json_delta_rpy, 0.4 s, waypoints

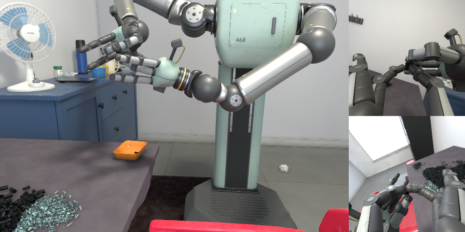R 522 -420 336, 97 -1 -23, -8 -95 -30, 0, tips 0 -10 129, 23 82 143, 0 6 130, -23 82 143. L 514 -405 316, 17 -92 36, -97 -10 21, 6, tips 0 13 145, 23 -93 137, 0 -11 146, -23 -94 136. Camera 1146 -211 334, -96 -9 -26, -10 100 0

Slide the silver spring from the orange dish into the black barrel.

{"right": {"position": {"x": 0.0, "y": -0.1, "z": 0.1}, "grip": 0.04, "thumb": {"thumb_x": 0.0, "thumb_y": -4.5, "thumb_z": 0.1}, "index": {"index_x": 0.0, "index_y": 10.0, "index_z": -6.0}, "middle": {"middle_x": 0.0, "middle_y": 5.7, "middle_z": 0.1}, "ring": {"ring_x": 0.0, "ring_y": 10.0, "ring_z": -6.0}}, "left": {"position": {"x": -0.1, "y": 0.1, "z": 0.1}, "grip": 0.00, "thumb": {"thumb_x": 0.0, "thumb_y": -3.0, "thumb_z": -1.1}, "index": {"index_x": 0.0, "index_y": -2.5, "index_z": -2.0}, "middle": {"middle_x": 0.0, "middle_y": 4.3, "middle_z": -1.3}, "ring": {"ring_x": 0.0, "ring_y": -0.4, "ring_z": -0.4}}}
